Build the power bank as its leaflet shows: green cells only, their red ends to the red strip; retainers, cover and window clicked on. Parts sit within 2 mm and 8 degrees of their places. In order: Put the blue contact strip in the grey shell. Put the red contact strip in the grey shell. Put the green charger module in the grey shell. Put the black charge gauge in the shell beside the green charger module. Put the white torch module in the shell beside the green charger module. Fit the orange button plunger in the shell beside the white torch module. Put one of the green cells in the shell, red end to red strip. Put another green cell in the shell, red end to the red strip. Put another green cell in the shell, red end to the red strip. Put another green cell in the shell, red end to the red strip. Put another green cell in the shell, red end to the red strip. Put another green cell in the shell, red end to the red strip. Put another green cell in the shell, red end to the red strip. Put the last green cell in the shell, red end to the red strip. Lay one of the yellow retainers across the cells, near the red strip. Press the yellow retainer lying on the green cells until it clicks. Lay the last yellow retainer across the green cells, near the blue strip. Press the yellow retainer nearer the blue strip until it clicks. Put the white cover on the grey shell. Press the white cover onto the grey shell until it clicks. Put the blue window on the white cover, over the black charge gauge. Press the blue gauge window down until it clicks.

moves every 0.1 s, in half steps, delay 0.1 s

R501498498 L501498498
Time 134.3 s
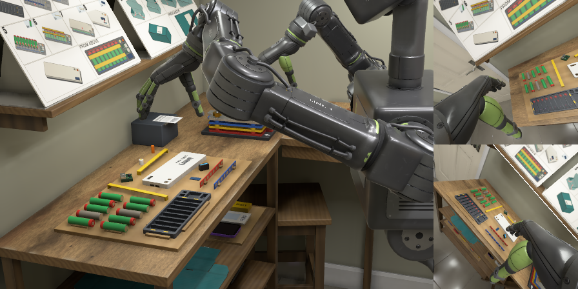C521 R533617651500600501400500507096t515488623i521606624m504606625r487607622l472604602e603620683 L474607582500600500600500492096t515512623i521394624m504394625r487393622l472396602e507574504

hold
Li501500500r500511501l500502501
L502498497i502500500m501500500r500542494l502524507
Li502500500m502500500r502563467l506554496
Lr503549448l507560467
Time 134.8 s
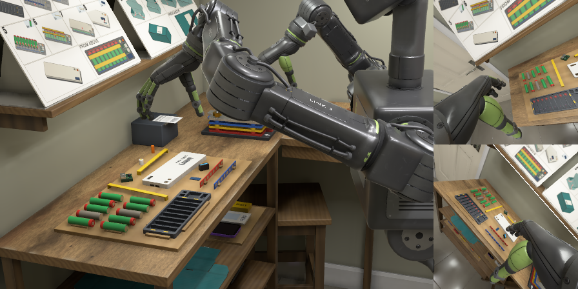C521 R533617651500600500400500507096t515488623i521606624m504606625r487607622l472604602e603620683 L474607582500600500600500492096t515512623i523395624m505394625r487426619l473413608e507574504

Ll504536455
Ll501509467
Ll500499488
Lr500499495l501500495
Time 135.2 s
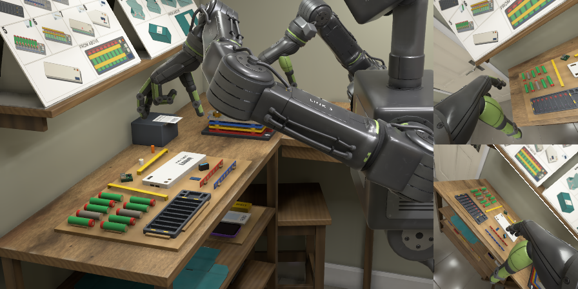C521 R533617651500600500400500507096t515488623i521606624m504606625r487607622l472604602e603620683 L474607582500600500600500492096t515512623i523394624m506394625r490461571l478462564e507574504

Ll501499496 B500498499
Lr500500498l501500498 B501492495
Lr500500499l500499499 B503484490
B504475485
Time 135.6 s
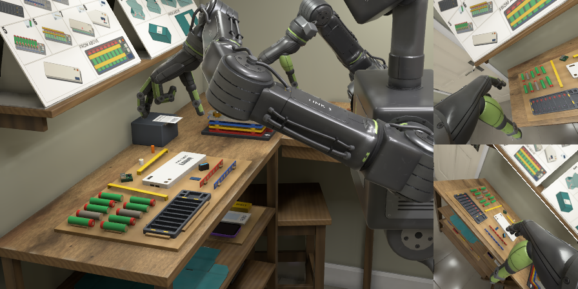C521 R534616653500600501400500508096t515488623i521606624m504606625r487607622l472604602e604620684 L474607584500600501600500491096t515512623i523394624m506394625r490460567l479461560e507574505

B504467480
B505460476
B506455472
B506450469
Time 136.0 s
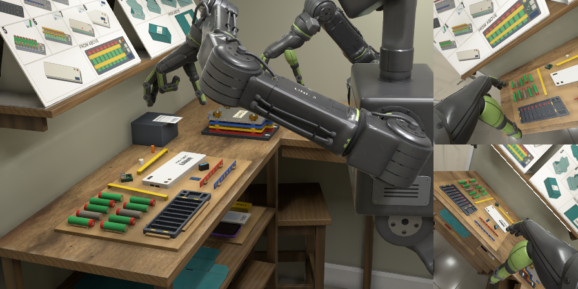C521 R540617672501600501401500515096t515488623i521606624m504606625r487607622l472604602e611620696 L476607608500600500599500485096t515512623i523394624m506394625r490460566l479461560e504574524

B506446467
B507444466
B507442464
B507441464
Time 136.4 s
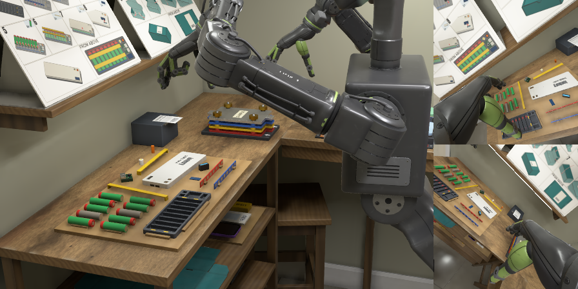C521 R552617701501600500403500524096t515488623i521606624m504606625r487607622l472604602e624620717 L482607643500600500597500475096t515512623i523394624m506394625r490460566l479461560e501574556

B507442464
B507444465
B506447467
B506451470
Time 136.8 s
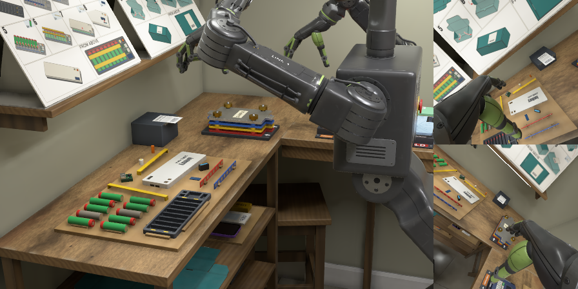C521 R568617730501600500406500535096t515488623i521606624m504606625r487607622l472604602e642620738 L492607680500600500593500464096t515512623i523394624m506394625r490460566l479461560e502574591

B506456474
B505463477
B504470481
B503477486
